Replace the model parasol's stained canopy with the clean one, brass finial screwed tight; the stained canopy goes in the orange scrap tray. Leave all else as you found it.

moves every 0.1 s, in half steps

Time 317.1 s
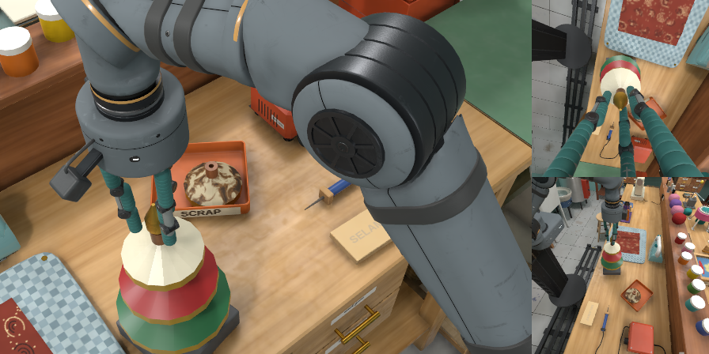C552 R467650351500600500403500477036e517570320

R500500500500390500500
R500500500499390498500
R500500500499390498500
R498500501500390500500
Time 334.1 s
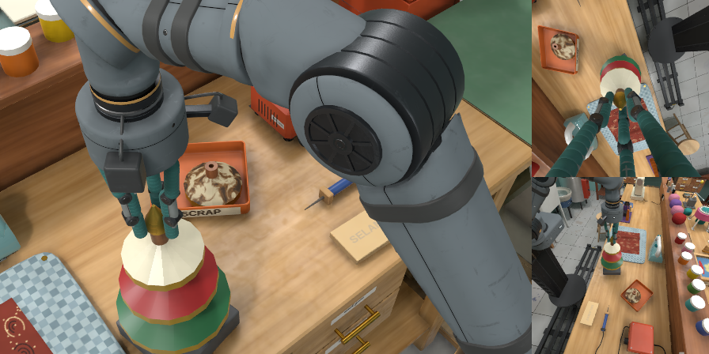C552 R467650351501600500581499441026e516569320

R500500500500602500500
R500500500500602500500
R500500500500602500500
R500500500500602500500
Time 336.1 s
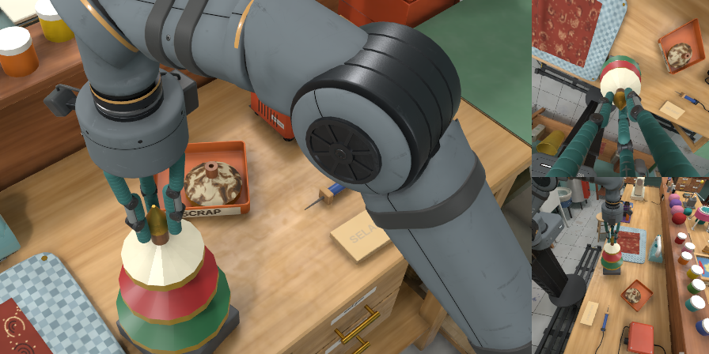C552 R467651351501600499476501597026e517573321

R500500500502574499500
R500500500500558500500
R501500502501534502500
hold
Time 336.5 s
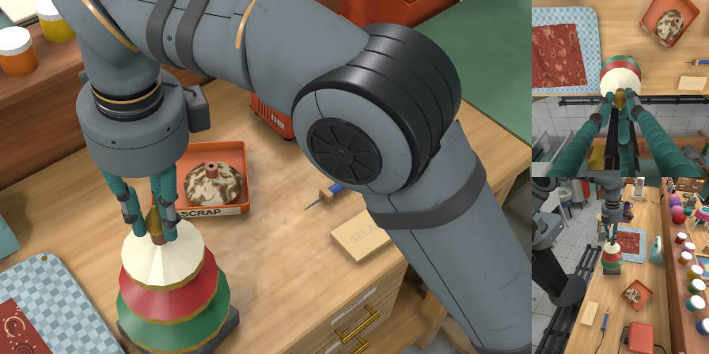C552 R467651351500600499517501599026e517573320

R500500500502504499500
hold
hold
R500500500500502500510
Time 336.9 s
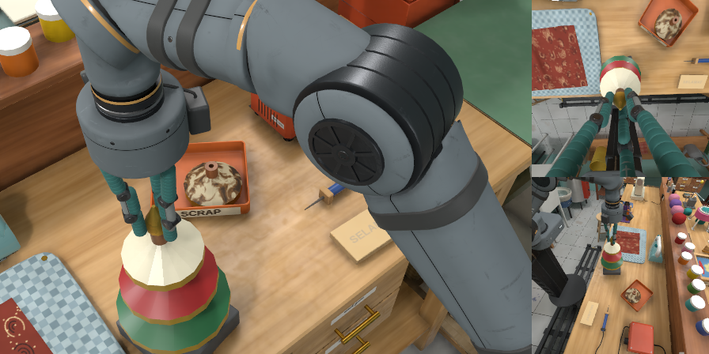C552 R467651351500600499518501598026e517573320

hold
hold
hold
R500498500500500500540
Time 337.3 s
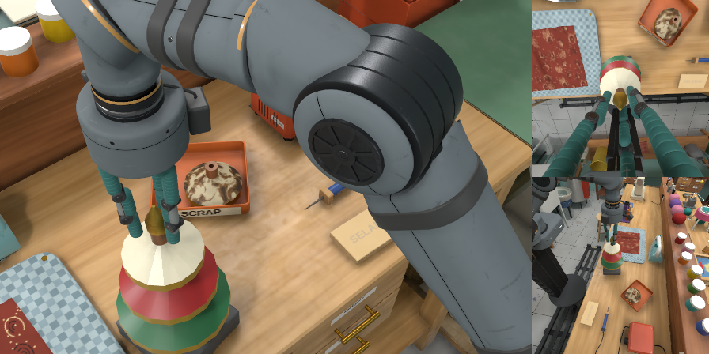C552 R467651351500600499519501598036e517573320

R500490500500500500540
R500476500500500500540
R500456500500500500540
R500438500500500500540
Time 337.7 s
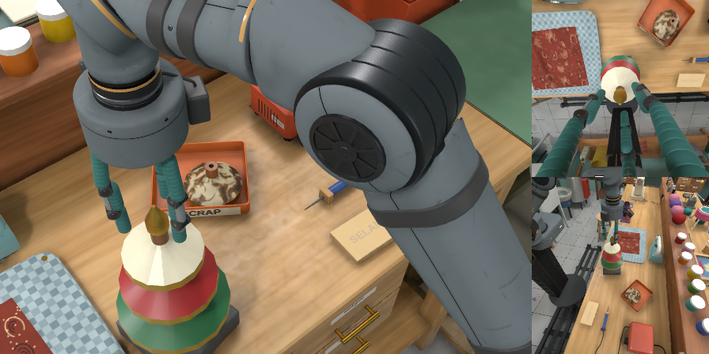C552 R467645351500600499519501598064e517571320

R505432494500500500540
R512436484499500498540
R527446465499500498540
R542456446500500500537
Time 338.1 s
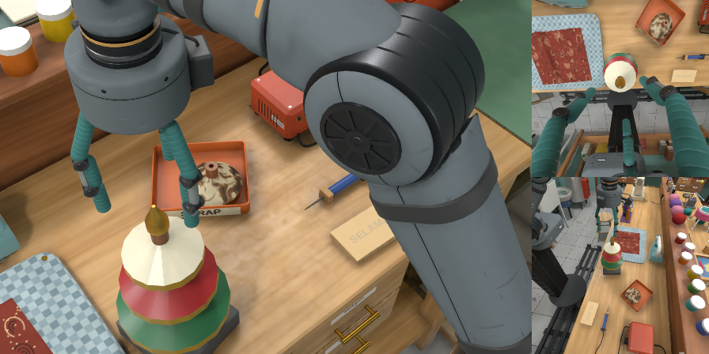C552 R470632347500600499519501598100e520566317

R554470436
R556482434
R546492445
R535498456
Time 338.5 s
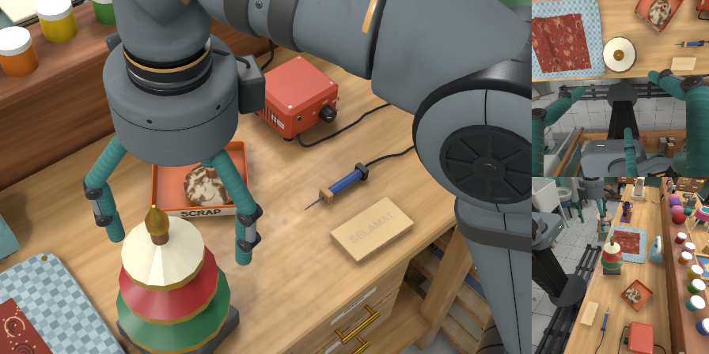C552 R481627334499600500519500598128e533560307

R523502470
R513502481
R506500492
R501500498
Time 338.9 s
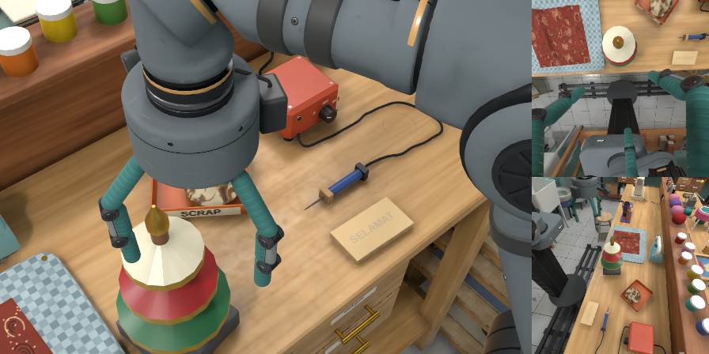C552 R485627330500600500519500598128e538559304

hold
hold
hold
hold
